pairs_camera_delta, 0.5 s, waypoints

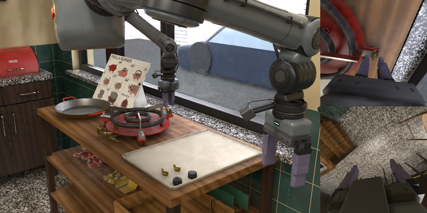R 262 135 793, 1 95 30, 30 28 -91, 94. L 42 -13 1834, 1 95 30, 79 -19 59, 26. Base. Camera 1484, -1 -95 -30

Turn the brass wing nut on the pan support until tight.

R: position x=+0 y=+0 z=+0 | L: position x=+0 y=+27 z=+9 rotation rx=-0.1 ry=+0.0 rz=+0.0 | base forward=+0 left=+0 turn_left=+0.0
